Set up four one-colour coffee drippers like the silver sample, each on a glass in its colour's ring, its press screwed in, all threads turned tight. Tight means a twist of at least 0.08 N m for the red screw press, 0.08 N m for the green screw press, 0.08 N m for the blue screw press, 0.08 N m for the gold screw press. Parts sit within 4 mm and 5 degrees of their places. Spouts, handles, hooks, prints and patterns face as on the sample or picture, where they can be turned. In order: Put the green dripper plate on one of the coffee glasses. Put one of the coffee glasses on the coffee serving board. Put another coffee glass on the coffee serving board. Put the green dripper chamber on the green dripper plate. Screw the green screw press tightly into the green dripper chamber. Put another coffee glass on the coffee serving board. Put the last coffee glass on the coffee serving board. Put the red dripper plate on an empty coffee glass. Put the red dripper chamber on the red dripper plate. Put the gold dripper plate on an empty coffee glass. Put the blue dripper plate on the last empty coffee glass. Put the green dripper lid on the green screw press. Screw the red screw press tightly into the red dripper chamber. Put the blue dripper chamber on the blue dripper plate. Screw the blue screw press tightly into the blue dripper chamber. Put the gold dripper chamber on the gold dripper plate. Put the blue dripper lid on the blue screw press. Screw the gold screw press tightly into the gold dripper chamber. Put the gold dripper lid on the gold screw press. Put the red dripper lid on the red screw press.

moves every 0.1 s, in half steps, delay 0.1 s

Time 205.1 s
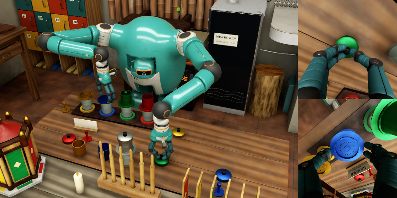C533 R443713585499600500563501422078t500452646i512547647m488547647e374647611 L512731496500600500400500492006t500513645i512490646m488489647e565658545

R500474500500488500500i500488500 L498460504500498500500
R500460500500482500500t500511500i500488500m500488500e498472507 L491444518
R499448498500478500500t500511500i500488500m500488500 L484434534500496500500e511460504
R494444487500474500500t500503500i500498500m500498500 L474428556e515452508
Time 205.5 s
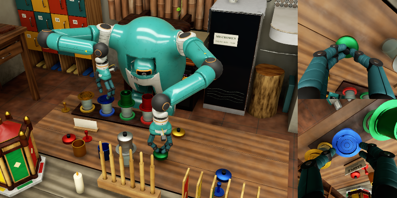C533 R443706584500600500571500430052t500465646i512534647m488534647e374644612 L510722498500600500400500491006t500513645i512490646m488489647e567654546

R490448469500474500500t500507498i500494499m500494499 L465426571500496500500
R482474453501474502500t500502500i500499500m500499500 L460436580502496499500
R477500438500474500500t500506499i500495499m500494499 L458438581500496500500
R475514432500474500500t500502501i500497500m500497500 L457444585500496500500
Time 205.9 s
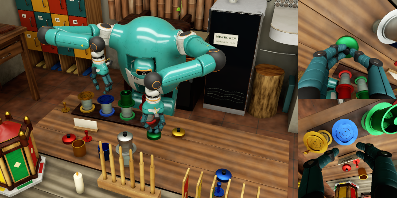C533 R440697577500600500583501445040t500471645i512529646m488529646e374639613 L503707514500600499401500488006t500513645i512490646m488489647e569645548

R475518432500474500500t500503500 L455448590503496500500
R476520434500472500500t500508498i500494499m500494499 L453454591503496500500
R476522434498472501500t500499500i500500501m500500501 L455456592
R475526435498474501500 L453458594500498500500e469464503
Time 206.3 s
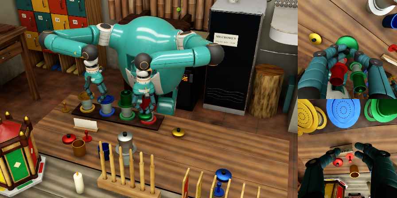C533 R435702562500600501593500463030t500477644i512524646m488524646e376644609 L493695533500600499401500485006t500513645i512490646m488489647e567639548

R475528435498474501500i500502501m500502501 L453460594502496499500
R476530437500474500500i500501500m500501500 L452462595503496500500
R477532438500474500500 L452466595503496500500
R477532438497474500500 L453476596501496502500
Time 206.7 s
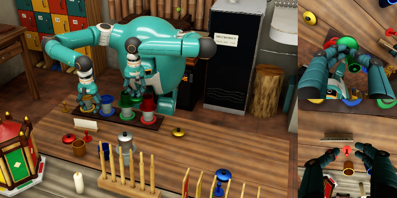C533 R429708548500600501598500482036t500473645i512526647m488526647e379649605 L483687554500600500402500482006t500513645i512490646m488489647e558631549

R479534440497472500500e521516478 L453488596501496502500
R482538450498472501500 L455498590e437480508
R486538462498474501500 L460506577502496499500e438482510
R491534476500474500500 L469514560500496500500e450490508
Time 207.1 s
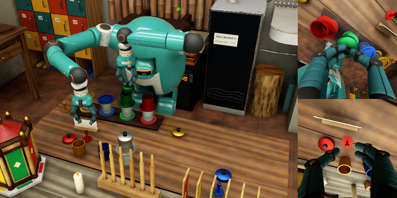C533 R425716536499600501600501502036t500473645i512526647m488526647e384653600 L473685574500600500402500480006t500513645i512490646m488489647e545627550

R495530488500476500500 L479520541501496502500
R499516496497484500500 L491512520
hold
R500498500500500500500 L500500500
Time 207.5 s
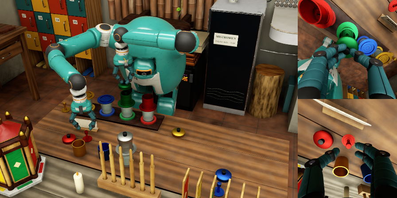C533 R424721534500600500599500517036t500473645i512526647m488526647e386657598 L469688581500600500403500477006t500513645i512490646m488489647e537626551

hold
Lt500487494i500508497m500511495
R500502500t500504500i500495500m500495500 L500502497
R500508500m500494500 L503510487
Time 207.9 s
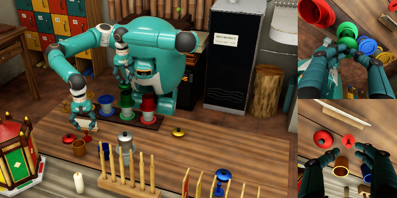C533 R424721534500600500599500516036t500473645i512526647m488526647e386656598 L469688581500600500403500477006t500513645i512490646m488489647e537626551

R502516499t500504500i500495500 L505520478
R502522499t500504500i500495500m500494500 L505520475
R500526500t500504500i500495500m500494500 L505514481
R500524500t500504500i500495500m500494500 L502510490
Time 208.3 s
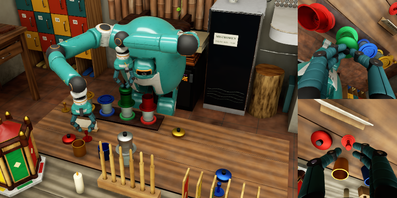C533 R424725534500600500599500516024t500478645i512520647m488519647e386658598 L470691577500600500403500477006t500513645i512490646m488489647e539628550

R500516500t500504501i500495500m500494500 L500510497
R500508500t500504501i500495500m500494500 L499512498
Rt500505500i500494500m500494500 L500512500
Rt500506500i500494500m500494500 L500510500
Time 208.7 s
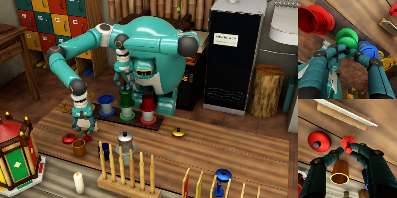C533 R424728534500600500599500516013t500483646i512514647m488512647e386660598 L470694576500600500403500477006t500513645i512490646m488489646e540630549

Rt500506500i500494500m500494500 L500506500
Rt500502499i500499499m500498499 L500504500
Rt500506497i500495497m500495497
Rt500511495i500492496m500492496
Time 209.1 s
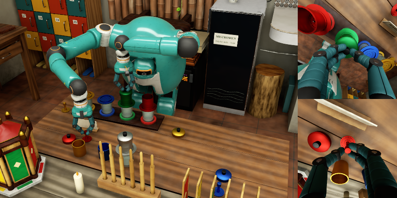C533 R424728534500600500599500516008t500486646i512511647m488509647e386660598 L470695576500600500403500477006t500513645i512490646m488489646e540631549

Rt500513494i500489496m500490496
Rm500492496 Lt500491496i500506498m500508497
Rt500512495i500489496m500492497 L500500500t500497499i500502499m500503499
Rt500512495 L500498500t500501500i500499500m500499500
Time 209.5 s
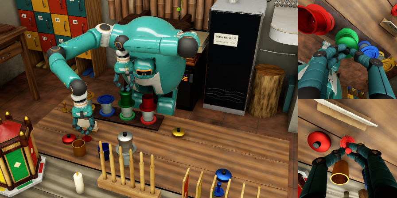C533 R424728534500600500599500516004t500488645i512511647m488506646e386660598 L470695576500600500403500477006t500513645i512490646m488489646e539631549

L500496500t500502500i500498500m500498500
Lt500503500i500497500m500497500
Lt500504500i500496500m500496500
Li500496500
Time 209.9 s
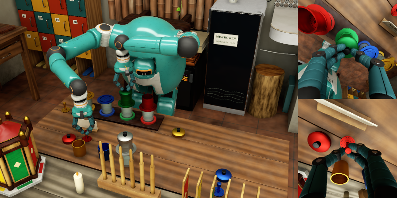C533 R424728534500600500599500516004t500488645i512511647m488506646e386660598 L470694576500600500403500477012t500516645i512487646m488486647e540630549

Lt500501500i500496500m500496500
hold
R500496500 L502498499t500503500i500495500m500496500
R501482502500498500500 L502488499504498502500t500512500i500488500m500488500
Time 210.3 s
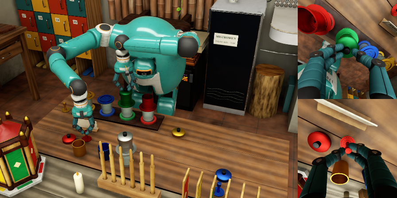C533 R424728534500600500599500516004t500488645i512511647m488506646e386660598 L470694576500600500403500477018t500518645i512483646m488482647e540630549

R501464502500494500500 L506476498510494502500t500520500i500480500m500480500
R507444502500488500500 L515468493517490504500t500525500i500475500m500475500
R514428504500486500500 L525466487522486505500t500519500i500480500m500480500
R526420512500486500500i500488495m500493497e504456499 L539470478524486506500
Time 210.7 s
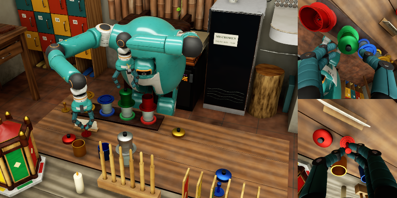C533 R425719534500600500597500522004t500488645i512511647m488506646e386657598 L472689575497600509404500472062t500540646i512461647m488461647e544630549

R541418518500486500500e509454498 L551478473525486508500t500505500
R560430525500484500500 L558488473523486509500
R577444533500484500500 L559500471523486509500
R582454536501486502500 L558508470525484511500
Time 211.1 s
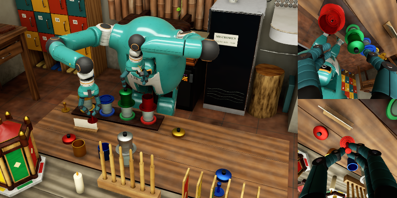C533 R436702539500600500594500533004t500488645i512510647m488506646e387648597 L483685570489596526408500462077t500548646i512454647m488453647e561634548

R582456536503486500500 L558512470525484511500e588524521
R582458536502484499500 L559516471522486511500
R585458536500484500500e542470481 L558520473520486512500
R586462538500486500500 L554526474521486513500
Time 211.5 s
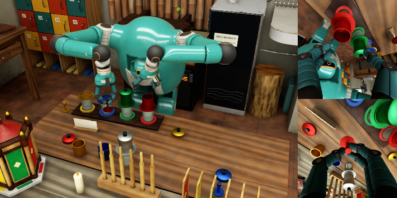C533 R454693546500600500590500544004t500488645i512510647m488506646e394643594 L496687564477589541413500451077t500548646i512453647m488453647e580640553

R586464538500486500500 L549534475521486513500
R585470536502484499500 L540548480521486513500
R588468536502484499500 L527554488520486515500
R590478537500486500500 L508556504520486515500
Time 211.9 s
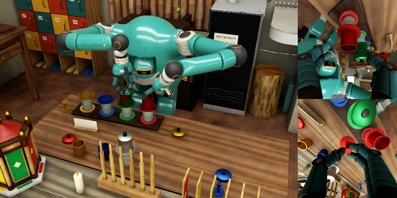C533 R473685555500600500584500554004t500488645i512510647m488506646e405638589 L505696560463578551419500442077t500548646i512453647m488453647e594645559

R589486538500486500500e565478485 L490552516520484515500
R582500536502484499500 L478544524518484516500
R571510529500484500500 L475532526518486516500
R552516522500486500500 L477522522518486519500
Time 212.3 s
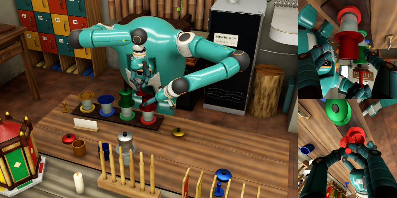C533 R492683563500600500577500563004t500488645i512511647m488506646e419634585 L502706564449565557426500433077t500548646i512453647m488453647e599653561

R534520513502486499500 L484518516517486517500
R516514507 L491510508510490509500
hold
R500500500499500498500
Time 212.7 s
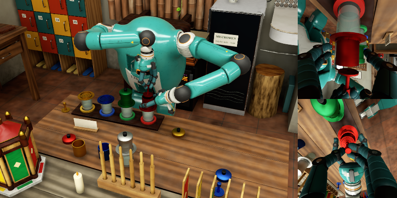C533 R498686565500600501572500569004t500488645i512510647m488506646e426636583 L499708567438553558432500427077t500548646i512453647m488453647e601658562

hold
R500502500 Lt500496500i500504500m500504500
R498508507 L498500501498500501500t500495500i500505500
R496516511 L497500503i500505500m500504500
